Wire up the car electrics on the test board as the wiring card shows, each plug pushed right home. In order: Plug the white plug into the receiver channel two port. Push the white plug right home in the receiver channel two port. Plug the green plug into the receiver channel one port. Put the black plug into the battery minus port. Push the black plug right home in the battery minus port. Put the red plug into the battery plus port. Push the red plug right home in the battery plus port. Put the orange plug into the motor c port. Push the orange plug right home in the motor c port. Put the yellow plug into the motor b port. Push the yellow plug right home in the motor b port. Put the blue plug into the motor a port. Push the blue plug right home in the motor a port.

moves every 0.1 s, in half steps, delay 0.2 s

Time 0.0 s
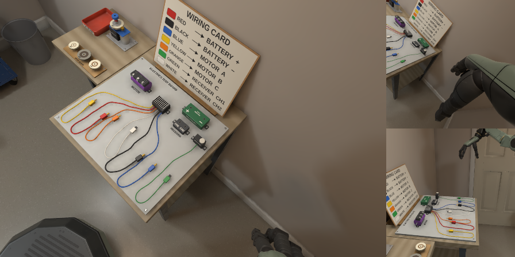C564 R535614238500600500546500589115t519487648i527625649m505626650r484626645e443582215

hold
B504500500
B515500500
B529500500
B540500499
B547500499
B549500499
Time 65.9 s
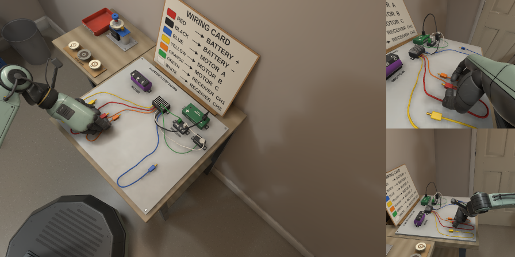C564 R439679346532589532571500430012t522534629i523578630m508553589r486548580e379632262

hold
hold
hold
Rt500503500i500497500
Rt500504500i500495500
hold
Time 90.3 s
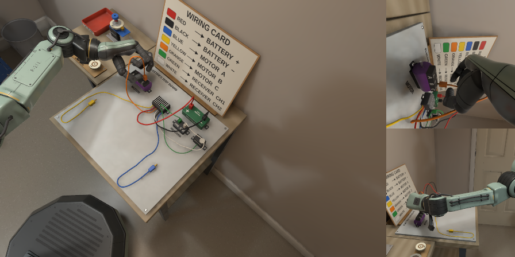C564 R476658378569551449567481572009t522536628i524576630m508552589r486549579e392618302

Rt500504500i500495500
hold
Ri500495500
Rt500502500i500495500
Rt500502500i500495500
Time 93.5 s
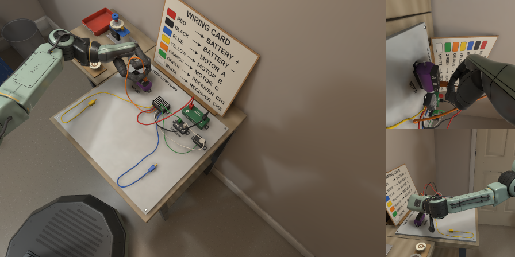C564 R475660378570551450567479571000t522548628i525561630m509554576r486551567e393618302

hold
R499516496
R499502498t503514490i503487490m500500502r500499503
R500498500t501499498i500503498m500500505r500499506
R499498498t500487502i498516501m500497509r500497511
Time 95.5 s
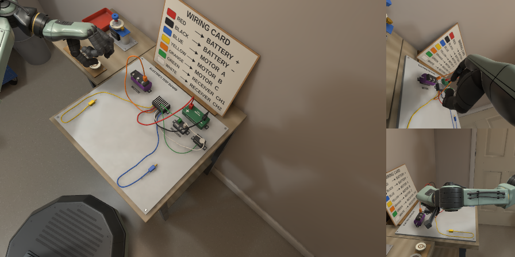C564 R440646379546583467589461524012t522534629i523579631m508552589r486548580e382619302

R458518439546534510500
R461526440546534510500
R466532441546534510500
R471540444546534510500
R475550449546532510500
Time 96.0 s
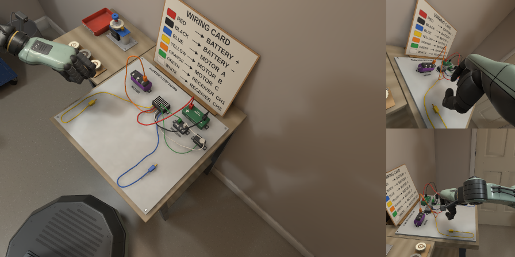C564 R428651364531595497593469480012t522534629i523579631m508552589r486548580e379626286

R480560458546532510500
R487564468545530508500
R495562482536524507500
R500554493525518507500
R502532499512510504500
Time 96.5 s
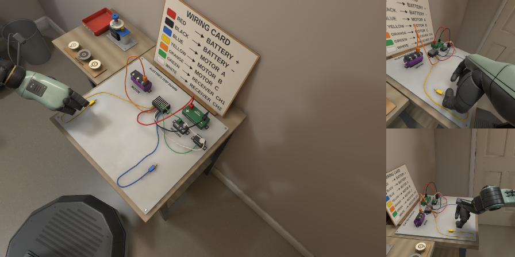C564 R422666354528591530583493445012t522534629i523579631m508552589r486548580e378631267

hold
hold
hold
R500500500
R502502503
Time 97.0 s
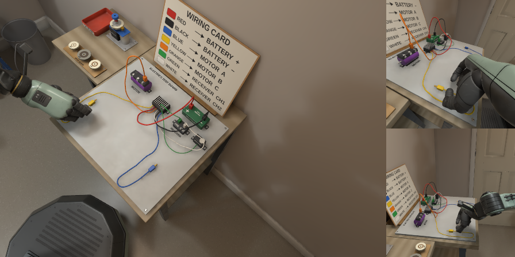C564 R422672354528589536579500439012t522534629i523579631m508552589r486548580e378632264

R509508513500502500500
R518516522500504500500
R518526522500504500500
R513530518500504500500
R506526508
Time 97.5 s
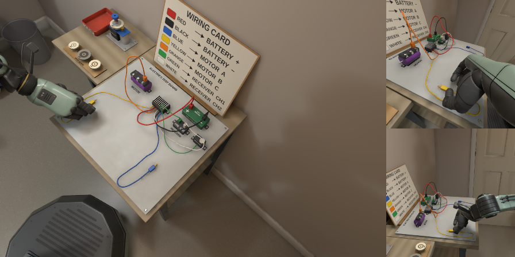C564 R425675357528589535578500438012t522534629i523579631m508552589r486548580e378631267

R502520503
hold
R500502500
hold
hold
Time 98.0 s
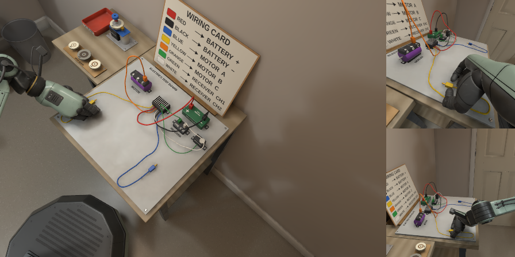C564 R426680359529589535577500437012t522534629i523579631m508552589r486548580e379631270

Rt500502500i501496500
Rt500504500i501495500
Ri501495500
Rt500503500i500495500
Ri500495500
Rt500502500i500495500
Rt500502500i501494500
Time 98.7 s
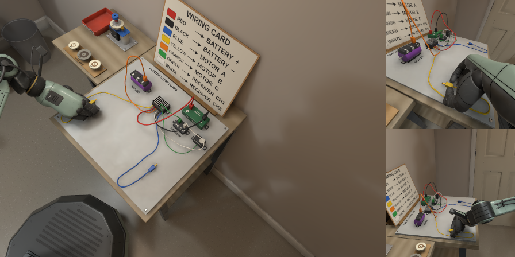C564 R426680359529589535577500437005t522538629i524573631m508552589r486548580e379631270

Rt500504500i501494500
Rt500504498i501496497r500500499
Rt501513493i502488492m500500497r500500497
Rt503521487i504481485m500500496r500500496
Rt503522487i505479485m500500496r500500496
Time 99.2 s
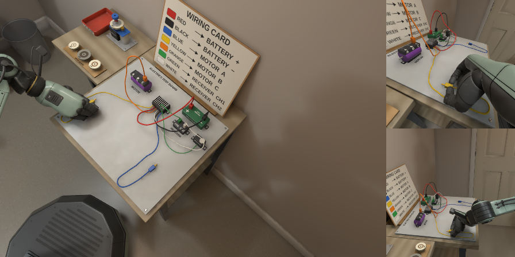C564 R426680359529589535577500437000t522540629i525567632m508552589r486548580e379631270

Rt504524486i505477484m500500496r500500497
Rt504524487m500500496r500500497
Rm500500496r500501497
Rm500500496r500501497
Rm500500496r500501497
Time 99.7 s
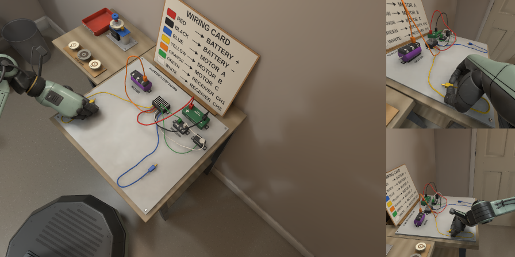C564 R426680359529589535577500437000t522542628i525567631m508552583r486549574e379631270

hold
Rm500501497r500501497
hold
R500490500
R501472502497498499500
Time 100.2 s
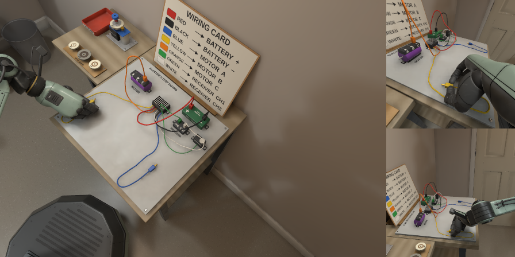C564 R426680359529589535577500437000t522542629i525567631m508553577r486550569e379631270

R503454508484490499500m500501500r500501499
R506442515466478497500
R510436525455472495500
R514438531451470493500
R518444536451468493500
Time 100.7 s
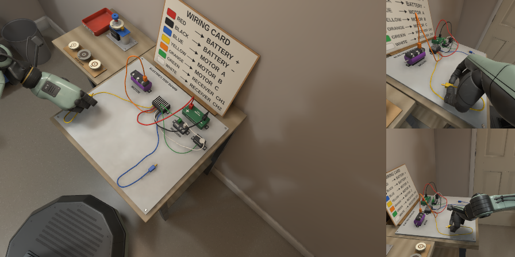C564 R427671360527593525583491444000t522542629i525567631m508554576r486551567e379630274

R521448541451468493500
R528454544452470494500
R533462548452470494500
R537470550452468494500
R541478549452468494500
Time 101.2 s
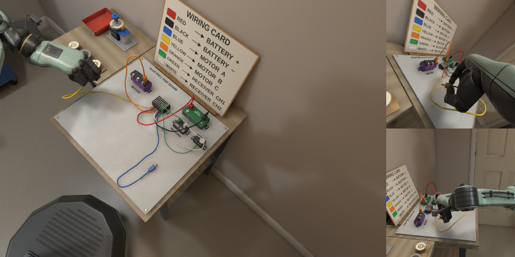C564 R432656369531594489593467481000t522542629i525567631m508554576r486552567e380624293

R545486547454468493500
R550494543454468493500
R553502538454468493500
R556508534454466493500
R557516526452466494500
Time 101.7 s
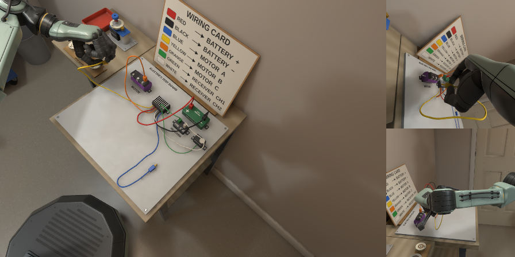C564 R445649381544579458589463526000t522542629i525567631m508554576r486552567e383615308

R559526515452468494500
R557532505458470495500
R555536491463472496500
R546534485473480497500
R535532480489490498500t504524486i505476483
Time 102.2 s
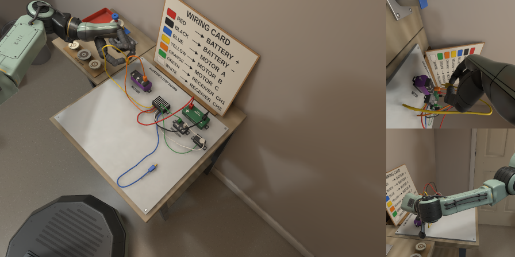C564 R462653387563553443574480564000t522542629i525567631m508554576r486552567e389610314

R521522485
R509510492
hold
hold
hold
